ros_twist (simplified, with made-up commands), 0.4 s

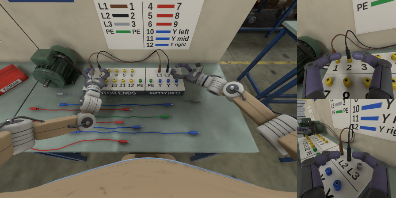R 582 -137 113, 64 76 -9, 76 -65 -9, 24, tips 0 -22 130, 0 20 131. L 574 275 115, 99 14 -7, 13 -98 -16, 23, tips 0 21 130, 0 -19 131. Base. Head 0 57. Camera 90 -1 566, 54 0 -84, 0 -100 0

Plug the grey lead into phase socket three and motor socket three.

right_twist: {linear: {x: -0.082, y: -0.046, z: 0.004}, angular: {x: -0.06, y: 0.34, z: 0.62}}
right_gripper: {position: 0.023}
right_thumb: {thumb_x: 0.000, thumb_y: 0.000, thumb_z: 0.000}
right_index: {index_x: 0.000, index_y: 0.000, index_z: 0.000}
left_twist: {linear: {x: -0.100, y: 0.033, z: 0.016}, angular: {x: 0.79, y: 0.25, z: -0.66}}
left_gripper: {position: 0.022}
left_thumb: {thumb_x: 0.000, thumb_y: 0.000, thumb_z: 0.000}
left_index: {index_x: 0.000, index_y: 0.000, index_z: 0.000}
cmd_vel: {linear: {x: 0.000, y: 0.000}, angular: {z: 0.000}}
head: {pan: 0.00, tilt: 0.00}
